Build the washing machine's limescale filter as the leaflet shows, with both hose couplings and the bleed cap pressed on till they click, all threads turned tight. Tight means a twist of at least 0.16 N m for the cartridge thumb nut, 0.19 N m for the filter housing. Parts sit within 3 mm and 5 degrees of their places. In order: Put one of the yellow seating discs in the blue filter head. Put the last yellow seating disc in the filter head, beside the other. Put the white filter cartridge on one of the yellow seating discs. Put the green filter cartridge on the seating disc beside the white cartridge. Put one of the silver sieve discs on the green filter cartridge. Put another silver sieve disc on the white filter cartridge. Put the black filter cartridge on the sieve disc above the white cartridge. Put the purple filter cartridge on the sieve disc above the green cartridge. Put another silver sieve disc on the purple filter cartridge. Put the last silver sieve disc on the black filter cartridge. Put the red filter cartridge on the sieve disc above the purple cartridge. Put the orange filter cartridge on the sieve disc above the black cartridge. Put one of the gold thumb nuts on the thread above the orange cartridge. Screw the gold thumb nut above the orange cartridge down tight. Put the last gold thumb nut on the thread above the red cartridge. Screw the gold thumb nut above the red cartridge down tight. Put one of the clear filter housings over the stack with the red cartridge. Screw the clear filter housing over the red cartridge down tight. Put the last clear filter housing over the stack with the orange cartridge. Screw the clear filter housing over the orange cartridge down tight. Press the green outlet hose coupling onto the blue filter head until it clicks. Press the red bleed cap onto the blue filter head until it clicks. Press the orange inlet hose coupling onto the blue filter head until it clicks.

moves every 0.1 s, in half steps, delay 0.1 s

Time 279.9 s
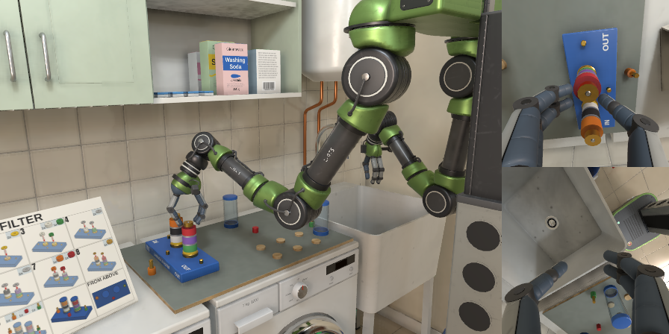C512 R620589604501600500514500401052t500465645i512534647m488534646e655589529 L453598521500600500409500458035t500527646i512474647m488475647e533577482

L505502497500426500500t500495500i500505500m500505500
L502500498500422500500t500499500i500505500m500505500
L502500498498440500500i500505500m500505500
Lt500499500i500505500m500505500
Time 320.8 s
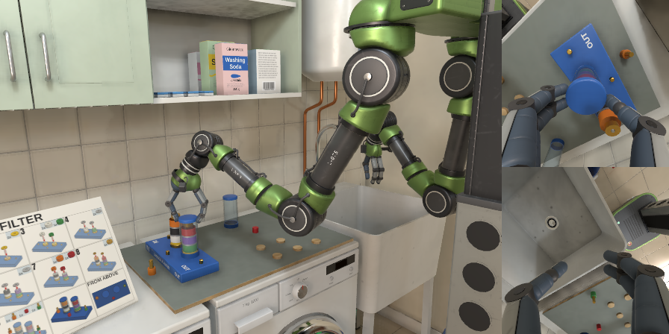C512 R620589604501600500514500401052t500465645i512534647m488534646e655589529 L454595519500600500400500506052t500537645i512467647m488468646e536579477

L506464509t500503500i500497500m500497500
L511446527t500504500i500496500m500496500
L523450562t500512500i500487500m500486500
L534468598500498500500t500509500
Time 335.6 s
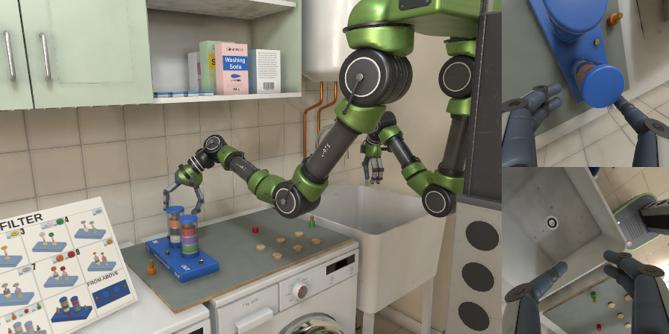C512 R620589604501600500514500401052t500465645i512534647m488534646e655589529 L446597547473596494406473482075t500550645i512457647m488458646e535573493

L580500510t500494500
L576500476t500492500
L566500446t500492500
L540500422t500494500
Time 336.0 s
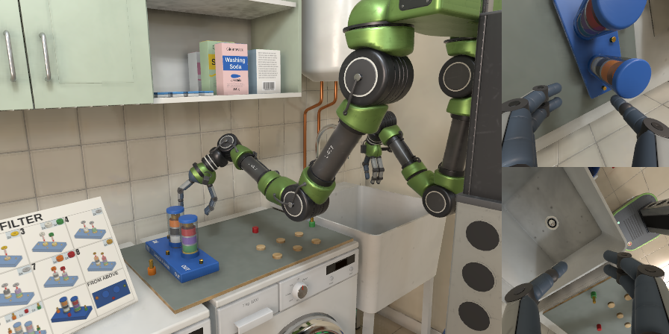C512 R620589604500600500514500401052t500465645i512534647m488534646e655589529 L457596547473596495405472483068t500543645i512457647m488458646e541577490

L511502412
L477502420
L452502435t500502500
L430500460t500504500
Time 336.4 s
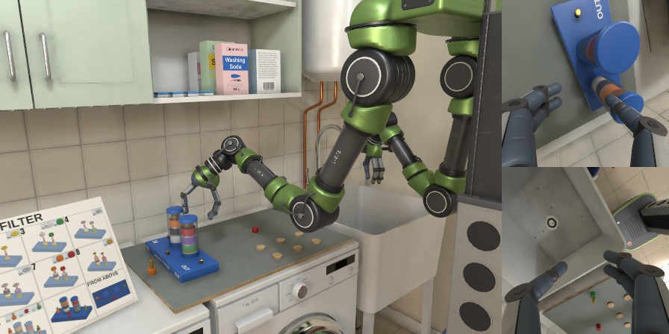C512 R620589603500600500514500401052t500465645i512534647m488534646e655589529 L457597534473596495406473482060t500535645i512457647m488458646e544580483

L421500488t500508501
L422500523t500510501
L431500550t500511501
L455498552t500507500
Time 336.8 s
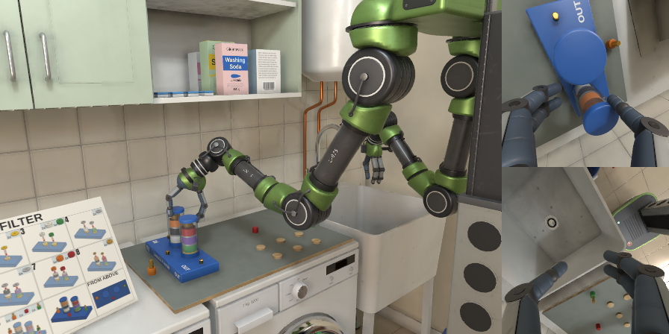C512 R620589603501600500514500401052t500465645i512534647m488534646e655589529 L445597534474596494406473481071t500546646i512457647m488458646e537577486

hold
Lt500499500
Lt500497500
Lt500496500
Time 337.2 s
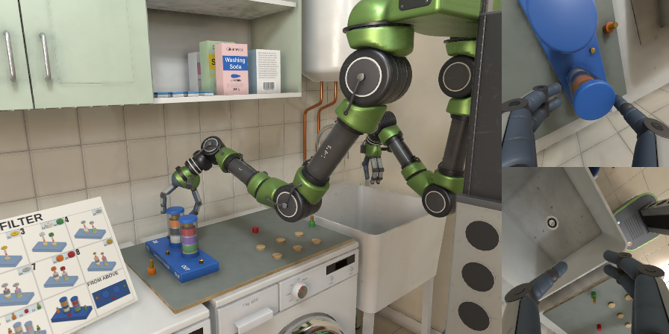C512 R620589604500600500514500401052t500465645i512534647m488534646e655589529 L443597539473596494405473482073t500548646i512457647m488458646e534574489

Lt500495500
L501498504t500494500
L506498524
L513498545t500495499
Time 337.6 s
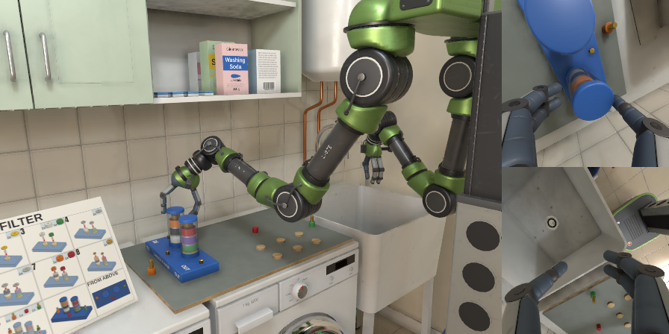C512 R620589604501600500514500401052t500465645i512534647m488534646e655589529 L442597539473596495405473482070t500545646i512457647m488458646e534574489

L531498559t500495499
L550500559t500494499
L568500540t500493500
L580498518t500492500
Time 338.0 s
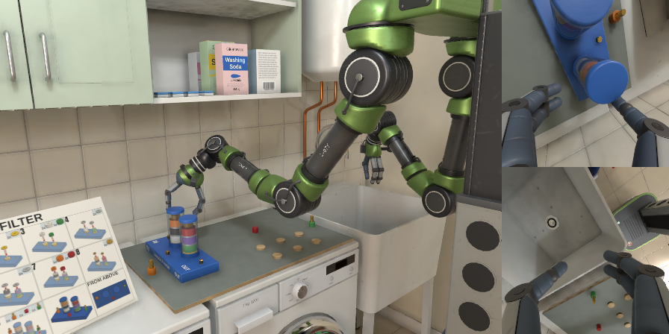C512 R620589604501600500514500401052t500465645i512534647m488534646e655589529 L447597548473596495405473482070t500545645i512457647m488458646e536573493

L580498485t500492500
L571498459
L549500438
L524500427t500502500
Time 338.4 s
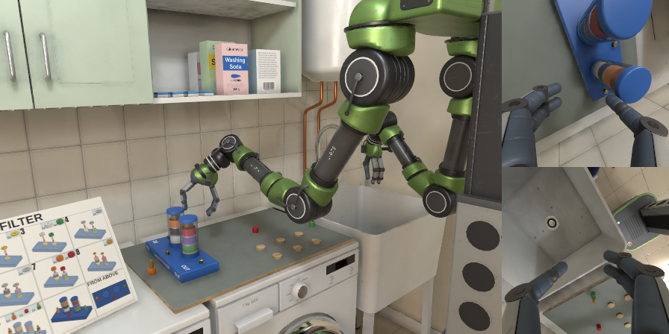C512 R620589604500600500514500401052t500465645i512534647m488534646e655589529 L458597544473596495406472482063t500538645i512457647m488458646e543578488

L496500426t500504500
L471500431500500500500t500505500
L447500447
L431500466t500508501
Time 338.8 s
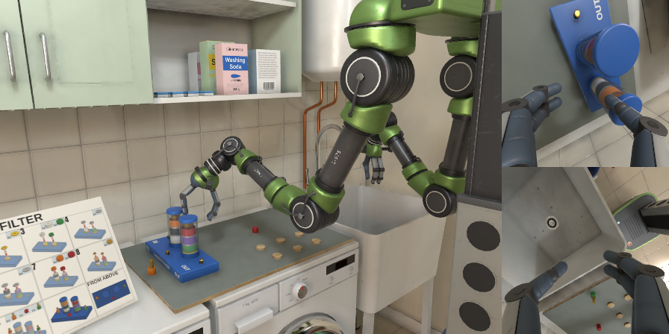C512 R620589604500600500514500401052t500465645i512534647m488534646e655589529 L456597534473596495405473482061t500536645i512457647m488458646e544581483

L421500497t500510501
L422500525t500512501
L438500555t500510500
L461498572
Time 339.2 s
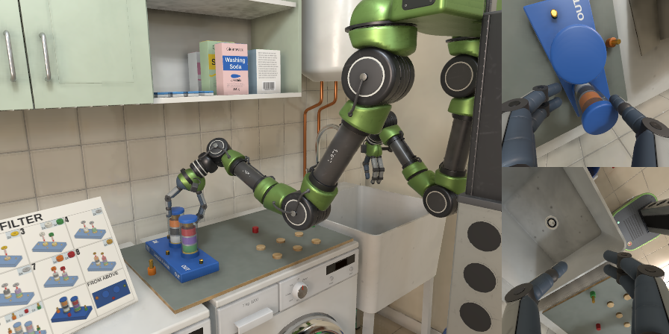C512 R620589603501600500514500401052t500465645i512534647m488534646e655589529 L445598534473596495406473481073t500548646i512457647m488458646e537577486

L495496578t500501500
L520494573t500498500
L546496558t500497500
L563498541t500495500
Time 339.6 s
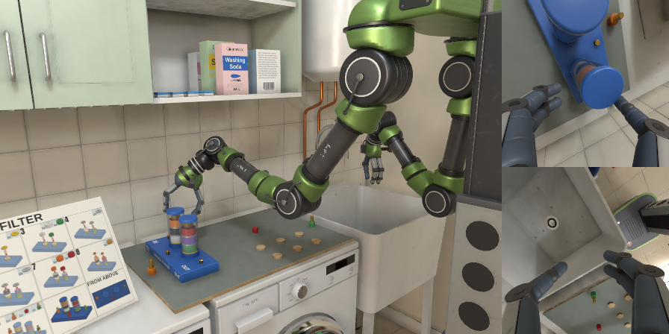C512 R620589604501600500514500401052t500465645i512534647m488534646e655589529 L445598546473596495406472482075t500550645i512457647m488458646e535573492

L575500515t500494500
L578500489t500492500
L569500459t500492500
L553500437t500494500
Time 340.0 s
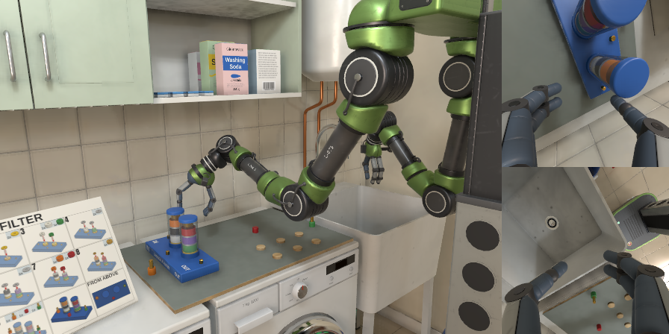C512 R620589604500600500514500401052t500465645i512534647m488534646e655589529 L457598547472596495406472483067t500542645i512457647m488458646e541577490

L524502421
L497500420500496498500
L471496431502488488500t500502500
L452490446506478481500
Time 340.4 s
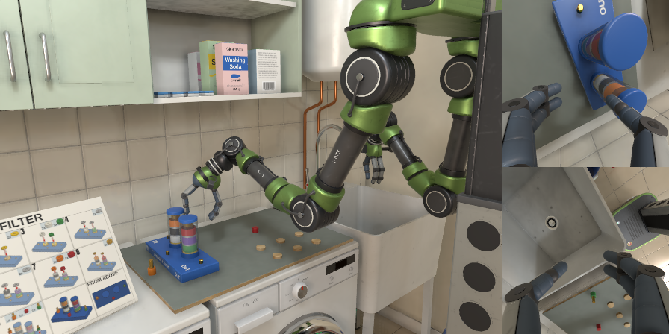C512 R620589603500600500514500401052t500465645i512534647m488534646e655589529 L458598536474596495405473481063t500538645i512457647m488458646e544580484

L433484468508470471500t500506500
L418482490510466469500t500508501
L411482519512464468500t500509501
L415482538514466470500
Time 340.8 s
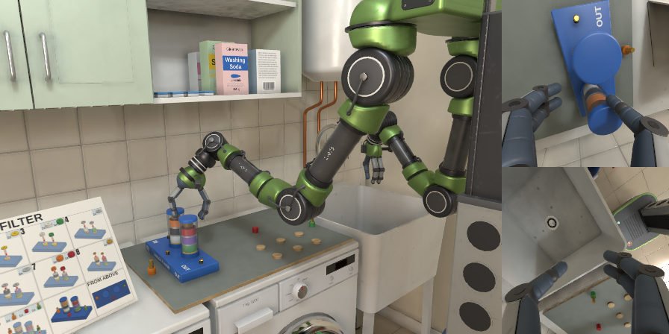C512 R620589604500600500514500401052t500465645i512534647m488534646e655589529 L448596533490599496407489465066t500541646i512457647m488458646e531573489

L437484539511474478500t500506500
Lt500501500
Lt500498500
L500494500502498498500t500497500
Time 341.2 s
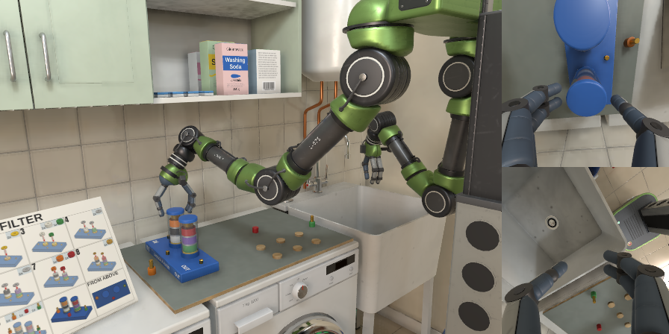C512 R620589604501600500514500401052t500465645i512534647m488534646e655589529 L440595538500600500411500454071t500546646i512457647m488458646e521563494

hold
hold
hold
L500498500
